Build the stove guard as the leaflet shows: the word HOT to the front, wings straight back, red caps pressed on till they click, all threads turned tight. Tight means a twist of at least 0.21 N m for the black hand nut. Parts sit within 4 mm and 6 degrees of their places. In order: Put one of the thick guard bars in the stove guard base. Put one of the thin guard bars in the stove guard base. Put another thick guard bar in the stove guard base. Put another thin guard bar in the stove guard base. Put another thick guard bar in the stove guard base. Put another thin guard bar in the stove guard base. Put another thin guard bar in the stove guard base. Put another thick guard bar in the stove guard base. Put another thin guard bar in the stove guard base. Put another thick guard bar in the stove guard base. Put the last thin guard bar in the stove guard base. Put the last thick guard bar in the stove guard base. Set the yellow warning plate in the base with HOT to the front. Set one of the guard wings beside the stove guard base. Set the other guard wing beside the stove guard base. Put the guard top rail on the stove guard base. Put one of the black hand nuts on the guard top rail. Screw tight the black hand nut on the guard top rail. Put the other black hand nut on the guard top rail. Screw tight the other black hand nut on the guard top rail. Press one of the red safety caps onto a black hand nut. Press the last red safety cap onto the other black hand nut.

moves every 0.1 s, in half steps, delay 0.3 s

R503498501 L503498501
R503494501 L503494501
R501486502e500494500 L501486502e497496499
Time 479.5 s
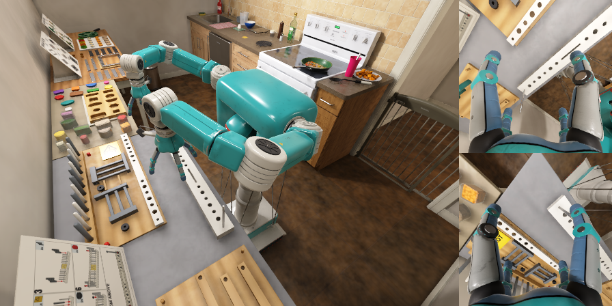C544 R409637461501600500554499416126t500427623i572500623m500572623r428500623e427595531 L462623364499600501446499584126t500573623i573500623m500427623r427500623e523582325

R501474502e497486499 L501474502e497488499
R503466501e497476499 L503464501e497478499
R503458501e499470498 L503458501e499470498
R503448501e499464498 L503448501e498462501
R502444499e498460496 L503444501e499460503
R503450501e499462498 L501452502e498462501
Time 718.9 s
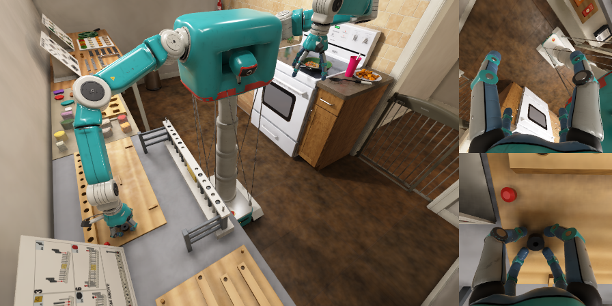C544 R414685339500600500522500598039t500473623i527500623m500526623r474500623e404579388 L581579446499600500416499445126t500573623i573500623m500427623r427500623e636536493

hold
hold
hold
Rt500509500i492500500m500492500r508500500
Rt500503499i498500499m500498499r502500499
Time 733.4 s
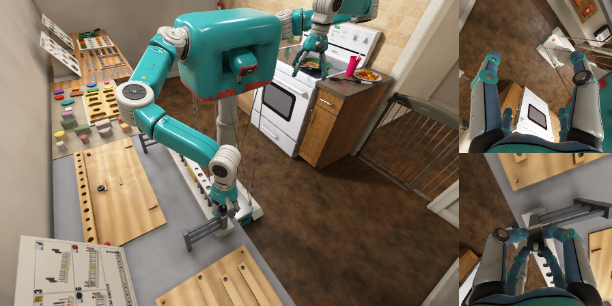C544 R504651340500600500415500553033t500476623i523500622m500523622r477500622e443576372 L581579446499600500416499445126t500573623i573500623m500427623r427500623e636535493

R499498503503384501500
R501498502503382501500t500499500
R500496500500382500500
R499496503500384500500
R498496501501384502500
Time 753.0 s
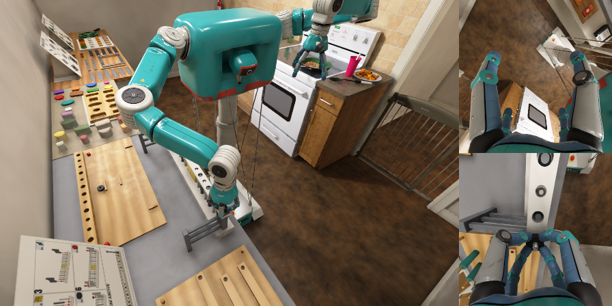C544 R504651340500600500599500486021t500483621i516500621m500517621r482500621e442579373 L581579446499600500416499445126t500573623i573500623m500427623r427500623e636535493

Ri477500485m501477486
Rt500514493m501477486
R500488504m502477486
Rm502477486
Rm502477486r524500485
Rm502477486
Rm502477486
R500496504m502477486
Rm502477486
Rm502477486
Rm502477486
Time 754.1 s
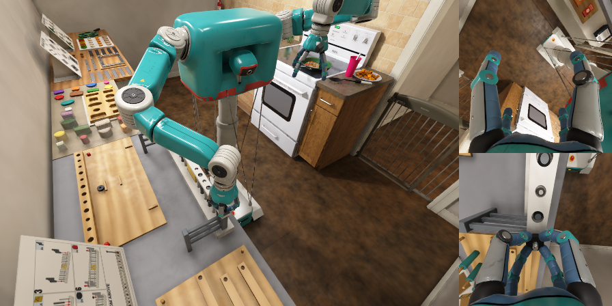C544 R504651340500600500599500486021t500483621i516500621m500517622r482500621e442579373 L581579446499600500416500445126t500573623i573500623m500427623r427500623e636535493

R499496503m502477486
Rm502477486
Rm502477486
Rm502477486
Rt500511494i481500489m502481490r520500489
R499492503500496500500t500504498i492500497m501492497r508500497
R499490503500486500500t500499500i501500500m500501500r499500500
R500490504500450500500t500498500i502500500m500502500r498500500
R499492503500408500500t500497500i503500500m500503500r497500500
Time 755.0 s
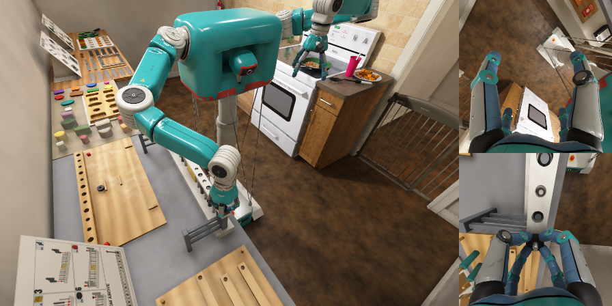C544 R504651340500600500599500486021t500483621i516500621m500518622r482500622e442579373 L581579446499600500416499445126t500573623i573500623m500427623r427500623e636535493

R499494503500388500500i503500500
R498498501501384502500i502500500m500502500
R498498501501382502500
R499498503502382499500t500499500i502500500m500501500r499500500
R499496503502384499500t500497501i503500501m500502501r498500501
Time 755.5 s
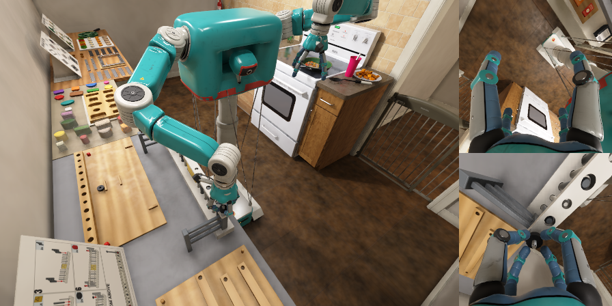C544 R504650341500600500584500554028t500479622i520500622m500521622r478500622e442578373 L581579446499600500416499445126t500573623i573500623m500427623r427500623e636535493

R498498501501384502500i503500501m500503501
R498498501501382502500t500498501
R499496503500382500500i502500500r498500500
R499496503500384500500t500499500i502500500
R498496501501382502500t500499500i502500501m500501500
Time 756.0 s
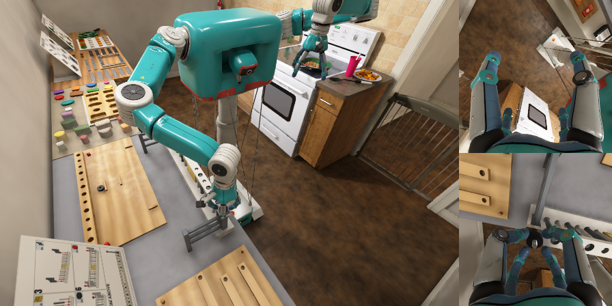C544 R504650340500600500489500599033t500477623i523500622m500523623r477500623e442576373 L581579446499600500416499445126t500573623i573500623m500427623r427500623e636535493

R500498500501382502500
R501498502502384499500
R499498503502384499500
R498496501501384502500
R498496501501382502500
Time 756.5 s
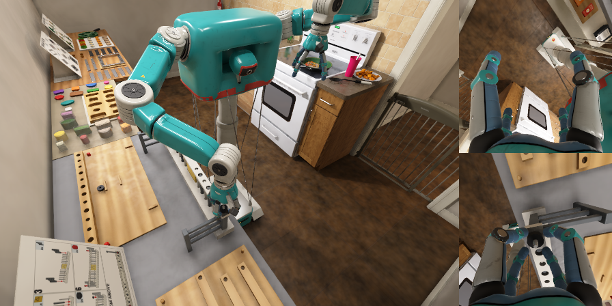C544 R504650340499600499410500544036t500475623i525500623m500525623r475500623e442575372 L581579446499600500416499445126t500573623i573500623m500427623r427500623e636535493

R499496503501382502500
R499498503501382502500
R498498501502382499500
R500496500502384499500
R498496501501382502500
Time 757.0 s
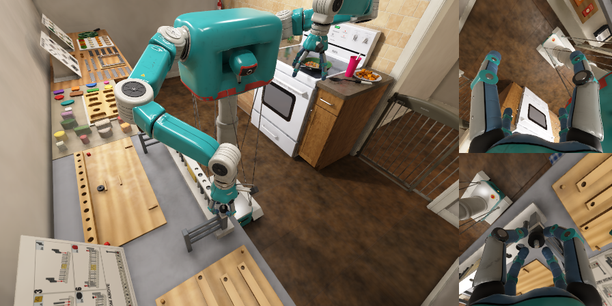C544 R504650341499600499428499431036t500475623i526500623m500525623r475500623e442574372 L581579446499600500416499445126t500573623i573500623m500427623r427500623e636535493

R499496503501382502500
R499498503503384501500
R499498503503384501500
R499498503500388500500
R501496502500426500500
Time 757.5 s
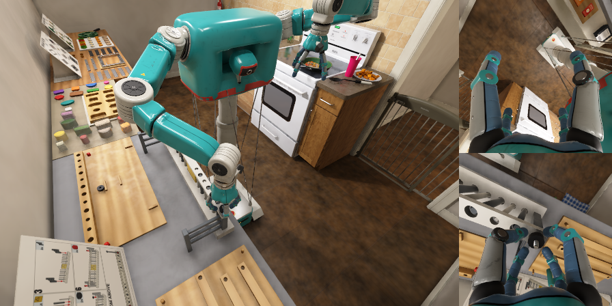C544 R504650340500600500530500405036t500475623i526500623m500525623r475500623e443573372 L581579446499600500416499445126t500573623i573500623m500427623r427500623e636535493

R498496501
R498498501500496500500
R498498501
hold
hold
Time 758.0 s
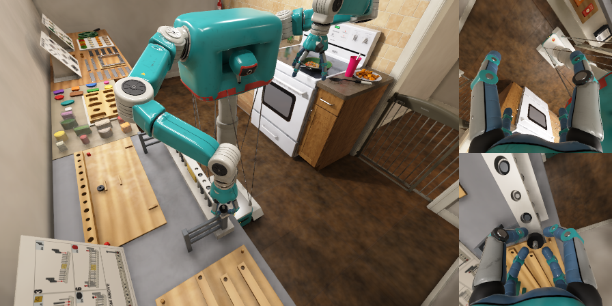C544 R504650341500600500582500443036t500475623i526500623m500525623r475500623e443573372 L581579446499600500416499445126t500573623i573500623m500427623r427500623e636535493

hold
hold
R500500500
R500502500
R499500503
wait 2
R498498501500502500500t500504500i494500500m500495500r504500500
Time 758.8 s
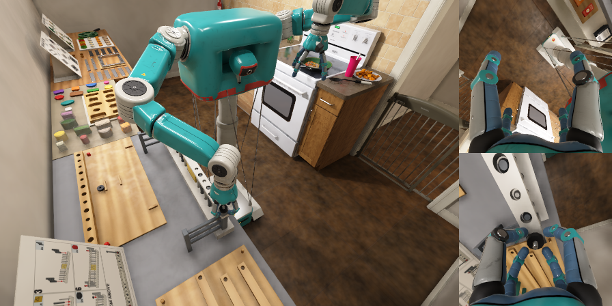C544 R504651340500600500582500443036t500475623i526500623m500525623r475500623e443573372 L581579446499600500416499445126t500573623i573500623m500427623r427500623e636535493

R498498501500504500500
R499496503500510500500t500504500i494500499r504500500
R499496503500520500500t500504500i494500499m500495500r505500500
R501496502500550500500t500504500i495500500m500495500
R501498502500582500500t500504500r505500500
R498498501497596499500t500503498i494500497m500494497r506500497
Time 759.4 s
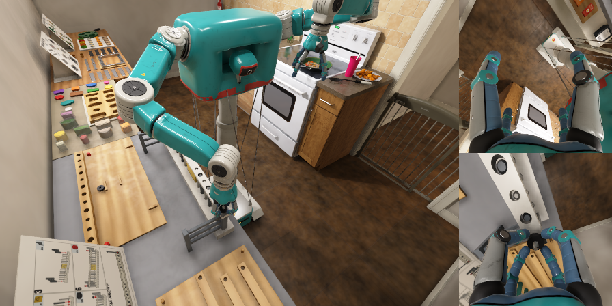C544 R504651340500600500580500440028t500479623i520500623m500521623r478500623e443573372 L581579446499600500416499445126t500573623i573500623m500427623r427500623e636535493

R496498502497598499500t500510495i485500492m500484492r516500492
R497498503499598498500t500514492i478500487m500478487r522500487e499494498
R499496503500598500500i479500488m500479488r520500489
R499496503500600500500i479500488m500479488r520500489
R497496503497600499500t500513493i478500487m500478487r521500488
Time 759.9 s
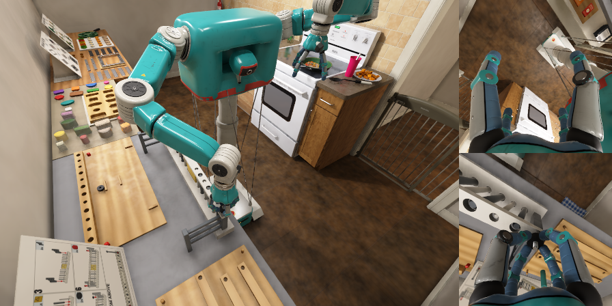C544 R504651340500600500520500402022t500483622i517500623m500518623r482500623e443574372 L581579446499600500416499445126t500573623i573500623m500427623r427500623e636535493

R497496503497598499500t500514492i478500486r522500487
R497496503499598498500i477500486m500477486
R497496503500598500500
R497496503500598500500r522500487
R497496503497600499500
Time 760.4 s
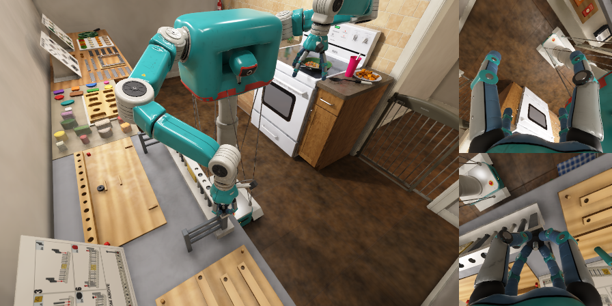C544 R504651340500600500433500425020t500483622i516500622m500517622r483500622e443574372 L581579446499600500416499445126t500573623i573500623m500427623r427500623e636536493

R497494503497600499500t500515492i476500485m500476486r523500487
R498494505499598498500
R500496504500598500500
R500494504500598500500
R500494504497598499500
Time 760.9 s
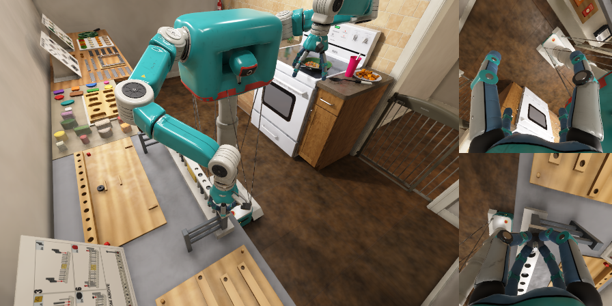C544 R504651340500600499400500510020t500483622i516500622m500517622r483500622e442575372 L581579446499600500416499445126t500573623i573500623m500427623r427500623e636536493

R500496504497590499500
R500494504500584500500
R500494504500580500500
R500494504499578498500
R500494504499578498500m501477486r522500487
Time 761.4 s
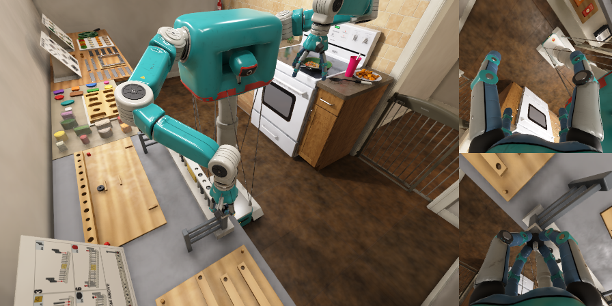C544 R504651340500600499446501584020t500483622i516500622m500517622r483500622e442576372 L581579446499600500416499445126t500573623i573500623m500427623r427500623e636536493

R500494504500578500500
R500494504498578501500
R500494504497578499500
R499494503499580498500
R499494503500576500500i477500485m501478487
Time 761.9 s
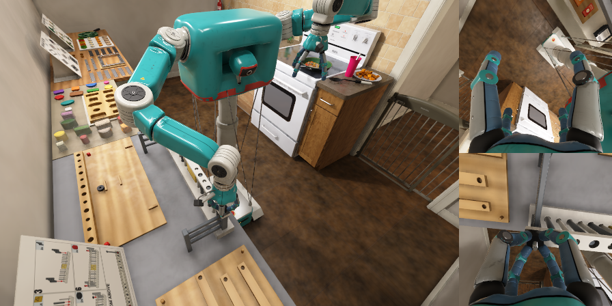C544 R504651340500600500511500599020t500483622i516500622m500517622r483500622e442577373 L581579446499600500416499445126t500573623i573500623m500427623r427500623e636536493

R499494503500558500500
R499496503500486500500
hold
hold
hold
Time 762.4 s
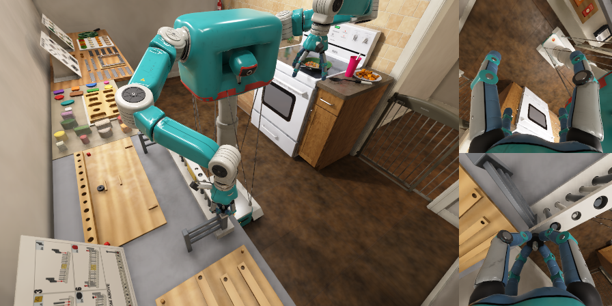C544 R504651340500600500575500566020t500483622i516500622m500517622r482500622e442578373 L581579446499600500416499445126t500573623i573500623m500427623r427500623e636536493

hold
R499496503500516500500
R499496503499530498500
R499496503499522498500
hold
hold
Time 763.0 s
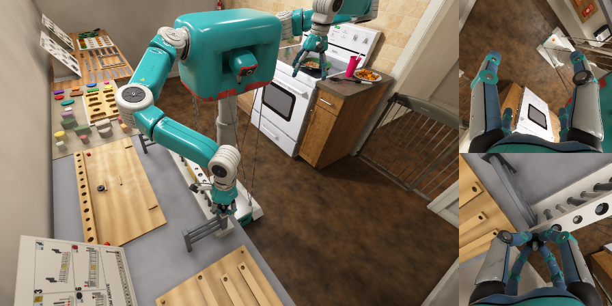C544 R504651340500600500568500573020t500483622i516500622m500517622r482500622e442578373 L581579446499600500416499445126t500573623i573500623m500427623r427500623e636536493

Rt500515492i483499491m501480489r518499491
Rt500506497i493499497m501487494r507499498
Rt500485505i523500506m500511504r477500506
Rt500463506i560500499m500536506r449500502
Rt500453502i574500487m500552501r431500490
Rt500462497i557500482m500538499
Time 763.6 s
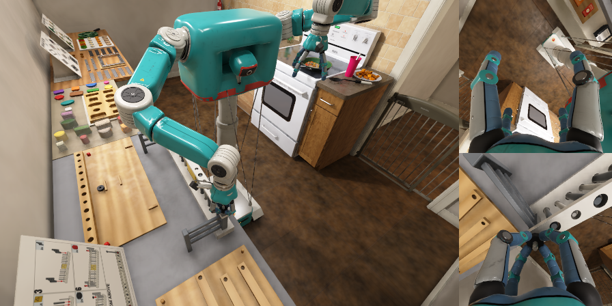C544 R504651340500600500574500567022t500482622i517500623m500517623r481500623e442578373 L581579446499600500416499445126t500573623i573500623m500427623r427500623e636536493

Rt500478495m500527494r471500486
Rt500490497i512500491m500513496r488500492
Rt500495498r492500493
R499494503t500503499i503500497m500498499r493500494
R498476501t500512500m500489500
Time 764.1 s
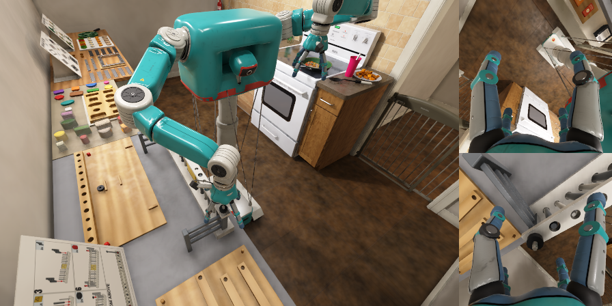C544 R504651340500600500575500566120t500432625i591500613m500565626r414500616e442578373 L581579446499600500416499445126t500573623i573500623m500427623r427500623e636536493

R494456500500498500500t500512500i501500499m500489500
R469454504502490499500t500510499m500490499r498500499
R436466507505480496500t500507499m500490499
R402492510508470492500t500505500m500489500
R380516513508464492500t500505500m500488500
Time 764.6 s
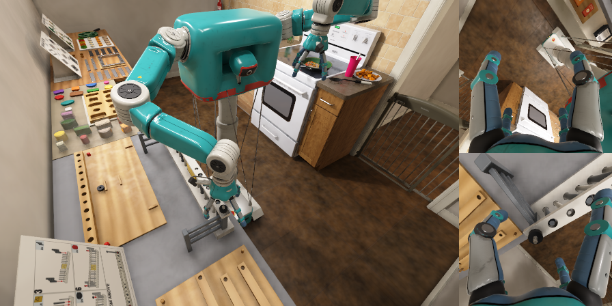C544 R503645340500600500574500568108t500440624i596500608m500561624r405500609e440576373 L581579446499600500416499445126t500573623i573500623m500427623r427500623e636536493

R372524516507462491500t500506500m500488500
R374524520505462491500t500507500m500488500
R377526523503462492500t500508500m500488500
R376528526501462493500t500508500m500488500
R376528530501464493500t500507500m500488500
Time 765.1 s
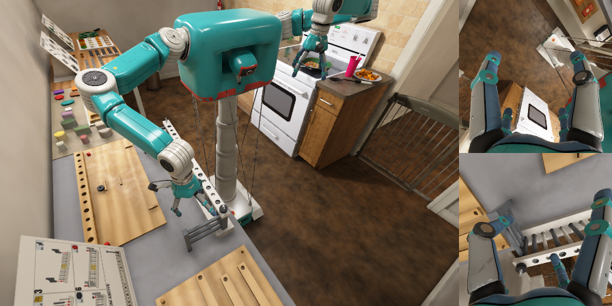C544 R473647343506600507550491586082t500449623i596500608m500544623r404500608e417571379 L581579446499600500416499445126t500573623i573500623m500427623r427500623e636536493

R378528536500464494500t500511500m500495500
R379528537498464494500t500512500m500494500
R381526541498464494500t500512500
R382526545497464497500t500502499m500494498
R383526547495464498500t500508497i497500503m500485495r502500502
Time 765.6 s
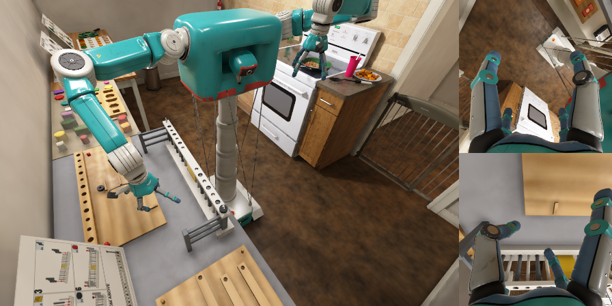C544 R440655351510599510517489598054t500463623i596500608m500530623r404500608e397564392 L581579446499600500416499445126t500573623i573500623m500427623r427500623e636536493

R383524551495464498500t500502499i500500501m500497499r501500500
R384522555494464500500t500508499i498500502m500492498r501500501
R389522555493464503500t500499502i501500499m500507503r499500499
R391522556491464504500t500499501m500507502r497500497
R399520555492468506500t500498501r498500498
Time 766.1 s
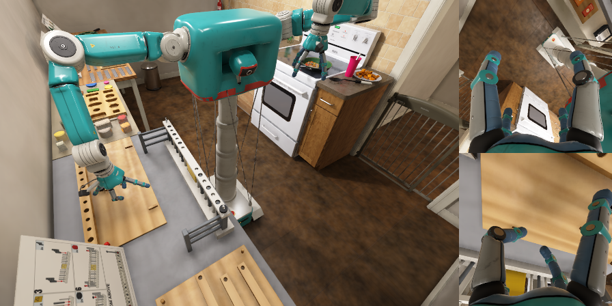C544 R407663364510599509483493598033t500473622i596500609m500520621r405500610e388555403 L581579446499600500416499445126t500573623i573500623m500427623r427500623e636536493

R409520553492470508500r498500498
R422518546492472508500
R433520541494476507500r497500497
R457528527495486504500
R481534512499494503500
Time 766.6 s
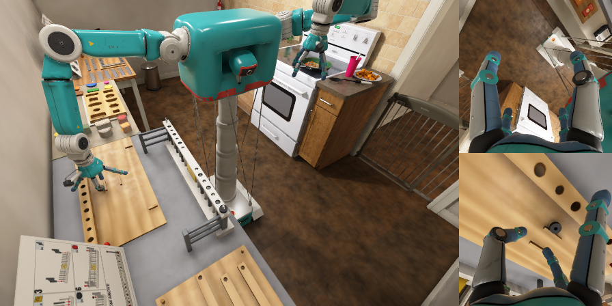C544 R380669378503600503454499589040t500473623i595500610m500526623r406500610e385551408 L581579446499600500416499445126t500573623i573500623m500427623r427500623e636536493

R494522502r498500498
R500504500500498500500
R501496502
hold
hold
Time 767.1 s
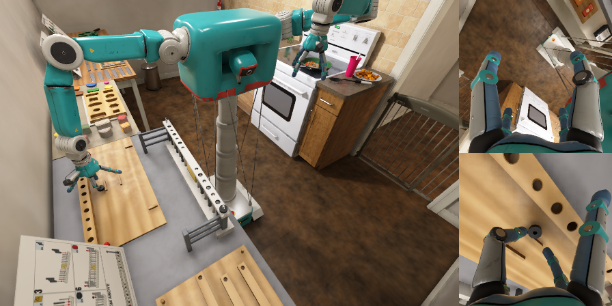C544 R372676382499600500447499584040t500473623i595500610m500527623r406500610e383556409 L581579446499600500416499445126t500573623i573500623m500427623r427500623e636536493

hold
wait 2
R498518501500502500500
R498536501499502498500
R499542503
R499536503
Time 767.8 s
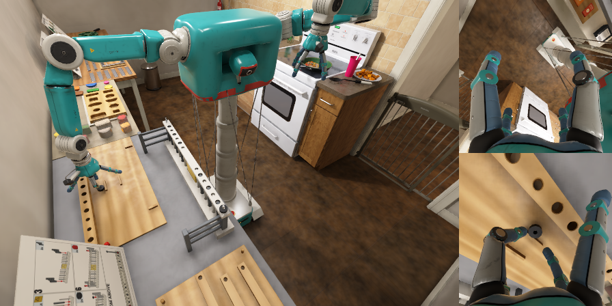C544 R372676382500600500446500584040t500473623i595500610m500527623r406500611e383556409 L581579446499600500416499445126t500573623i573500623m500427623r427500623e636536493

R501520502
R500504500
R500498500
hold
Rt500504500m500496500
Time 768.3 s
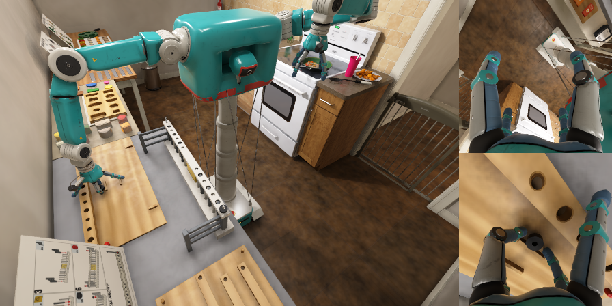C544 R372685383500600500447500585040t500473623i595500610m500527623r406500611e382565410 L581579446499600500416499445126t500573623i573500623m500427623r427500623e636536493

Rt500511500m500489500
Rt500504499i501500499m500494498r498500498
Rt500502500i502500498m500498500
Rt500501500m500499500
Rt500508498i501500499m500490497r498500499
Rt500502500i502500498m500498500r497500497
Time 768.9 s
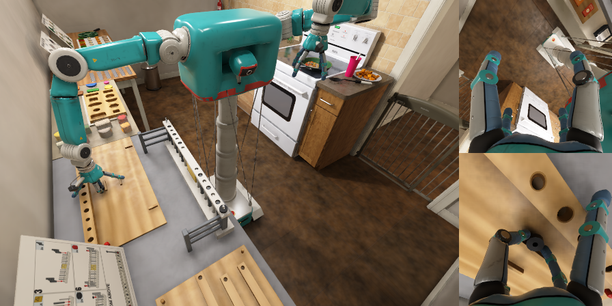C544 R372685383500600500447500585026t500480623i595500610m500520623r406500611e382565410 L581579446499600500416499445126t500573623i573500623m500427623r427500623e636536493

Rt500501500m500498500
Rt500507497i500500499m500490496r501500501
Rt500513493i498500502m500481490r505500504
Rt500514492i495500504m500479488
Rt500515492i495500504m500479488r505500504
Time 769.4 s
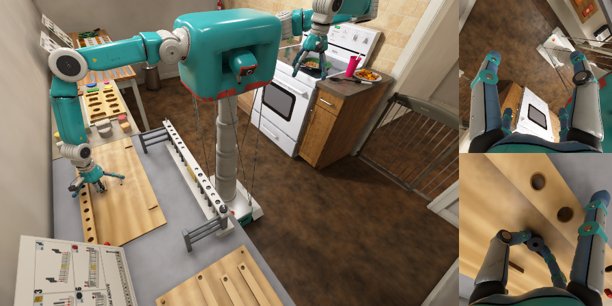C544 R372685383500600500447500585024t500481623i594500610m500519623r405500609e382565410 L581579446499600500416499445126t500573623i573500623m500427623r427500623e636536493

Rt500514493i495500504r505500504
Ri496500503r506500504
Rr506500504
Rr506500504
Ri497500502r506500503
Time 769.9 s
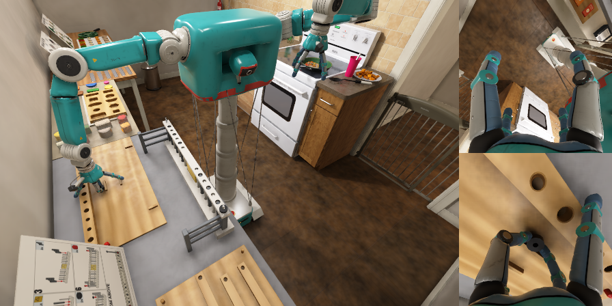C544 R372685383500600500447500585020t500483622i589500615m500517622r410500614e382565410 L581579446499600500416499445126t500573623i573500623m500427623r427500623e636536493

R501496502
R501478502
R504458500500496500500i497500502r506500503
R523450493501476497500i497500502r505500503
R544454486504454494500
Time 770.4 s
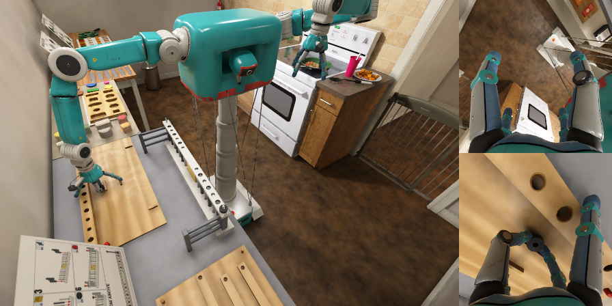C544 R372684383500600500447500585020t500483622i587500616m500517622r418500619e382565410 L581579446499600500416499445126t500573623i573500623m500427623r427500623e636536493

R554462484504444494500
R558468482504442494500
R558474482503440492500
R558476484503440492500
R559476486503440492500
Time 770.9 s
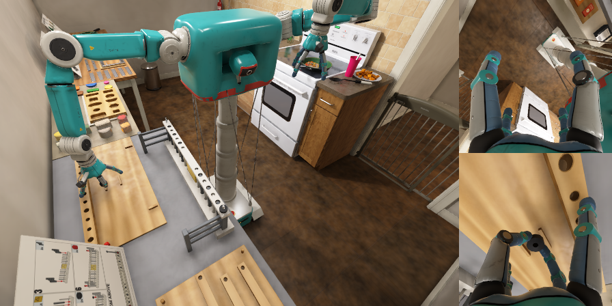C544 R380674380503600502425501566020t500483622i584500618m500517622r424500622e384554409 L581579446499600500416499445126t500573623i573500623m500427623r427500623e636536493

R560478488503440492500
R561480490503442492500
R559480491501442493500
R559478491501440493500
R560480492501440493500
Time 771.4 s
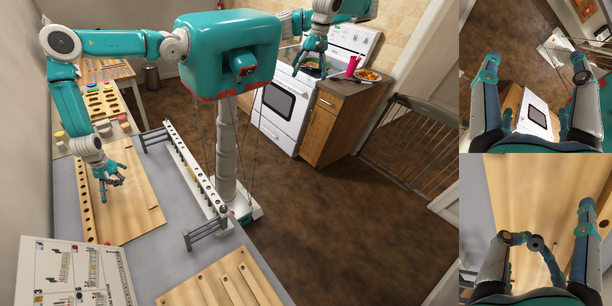C544 R397667376507599508401506514020t500483622i584500618m500517622r424500622e385551407 L581579446499600500416499445126t500573623i573500623m500427623r427500623e636536493

R560480494501440493500
R560478494500440494500
R559478497500442494500e511502485
R562478498499442492500e511506485
R562478498499440492500
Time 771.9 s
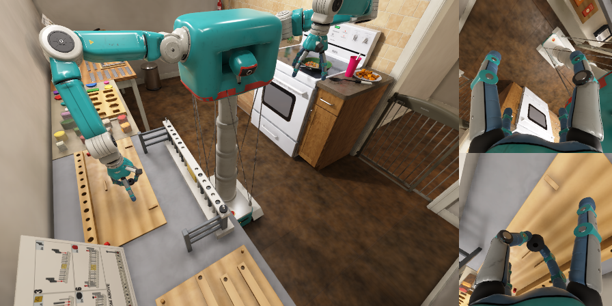C544 R415662374507599514413513453020t500483622i584500618m500517622r424500622e387552405 L581579446499600500416499445126t500573623i573500623m500427623r427500623e636536493

R559478501500440494500
R559476501498440494500
R562476502498440494500
R560476503498442494500
R561476505496442495500
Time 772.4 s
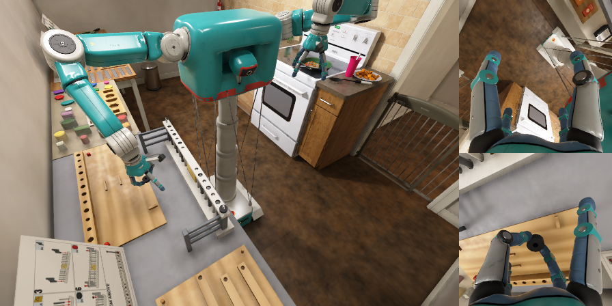C544 R432656373505599516454516413020t500483622i584500618m500517622r424500622e389554402 L581579446499600500416499445126t500573623i573500623m500427623r427500623e636536493

R559474506496440495500
R560472508496440495500
R560472508496440495500
R560472508494440496500
R558472510494440496500
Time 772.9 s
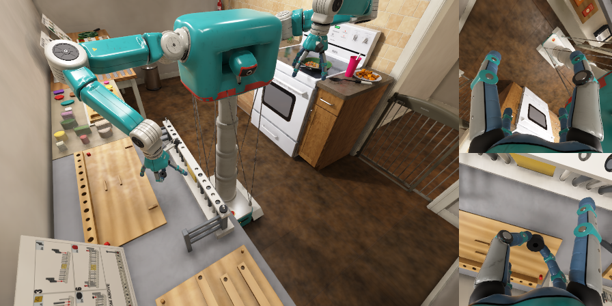C544 R448650375501599514509514401020t500483622i584500618m500517622r424500622e392559397 L581579446499600500416499445126t500573623i573500623m500427623r427500623e636536493

R559472512494440496500
R559470512494442496500
R558470510494442496500
R557470511494442496500
R553472513492444497500
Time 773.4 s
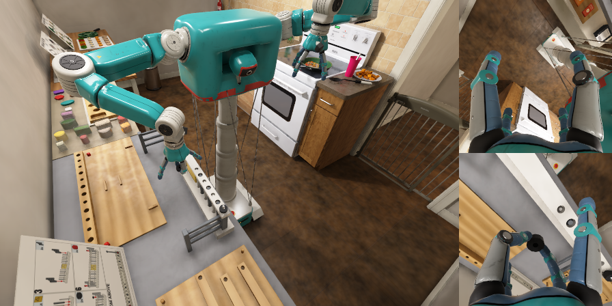C544 R465643377498600508562507422020t500483622i584500618m500517622r424500622e398565391 L581579446499600500416499445126t500573623i573500623m500427623r427500623e636536493

R541478511494456496500
R527484508497470497500
R513490505497484499500
hold
hold
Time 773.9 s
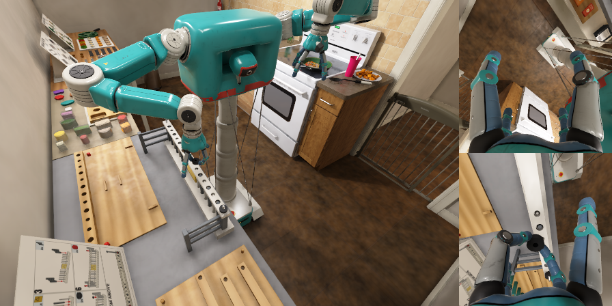C544 R478636379500600501592500460020t500483622i584500618m500517622r424500622e407569385 L581579446499600500416499445126t500573623i573500623m500427623r427500623e636536493

hold
B498500500
B491500500
R499496503 B481500499
B471500499
B462500498
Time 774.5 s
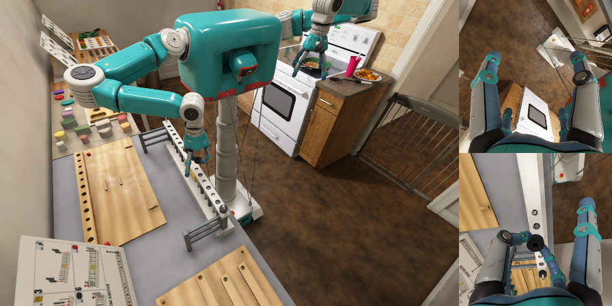C544 R479636380500600500594500465020t500483622i584500618m500517622r424500622e408570384 L581579446499600500416499445126t500573623i573500623m500427623r427500623e636536493

B454500497
B447500496
B440500496
B436500496
B434500496
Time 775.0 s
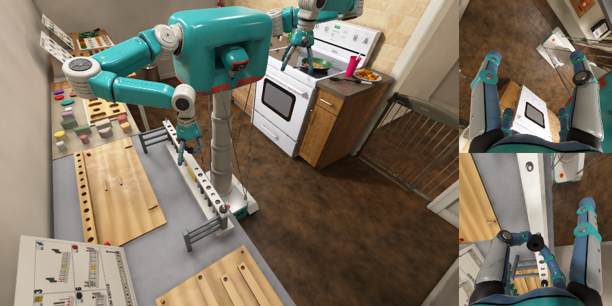C544 R470635395500600500593500464020t500483622i584500618m500517622r424500622e398570399 L571579461499600500416499445126t500573623i573500623m500427623r427500623e626536508

B433500496
B435500496
B436501495
B440501495
B446500497
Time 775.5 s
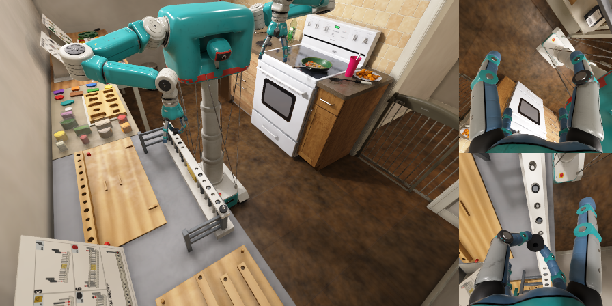C544 R450635425500600500593500464020t500483622i584500618m500517622r424500622e379570429 L552579490500600500416499446126t500573623i573500623m500427623r427500623e607536536

B453500498
B462500498
B471500497
B480500497
B491500498
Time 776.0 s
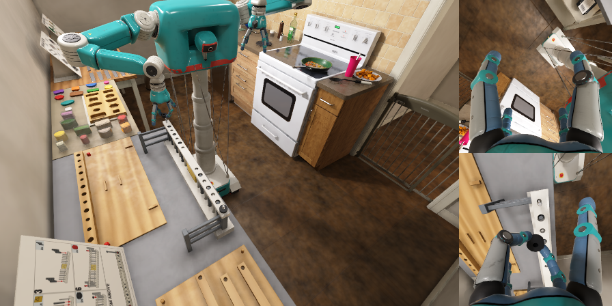C544 R432635452500600500593500463020t500483622i584500618m500517622r424500622e361570457 L535579516500600500415499447126t500573623i573500623m500427623r427500623e591536561

hold
hold
hold
hold
hold
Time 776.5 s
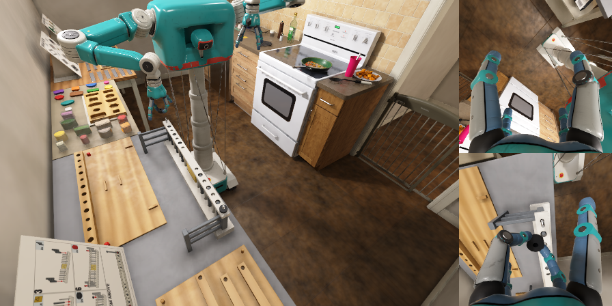C544 R427635459500600500593500462020t500483622i584500618m500517622r424500622e356570465 L530579523500600500415499447126t500573623i573500623m500427623r427500623e586536568

hold
hold
hold
hold
R504506505500498500500
